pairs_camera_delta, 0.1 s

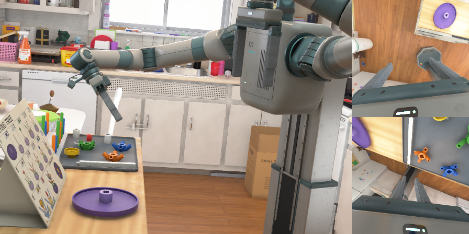R -215 2 2017, 53 85 -3, -9 10 99, 30. L 186 -99 1325, -8 97 22, -42 -23 88, 128. Camera 1519, 9 -97 -22

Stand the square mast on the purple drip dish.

R: position x=-23 y=+51 z=-37 rotation rx=+10.8 ry=-1.1 rz=-4.5 | L: position x=+0 y=+1 z=-1 rotation rx=+0.1 ry=+0.0 rz=+0.1
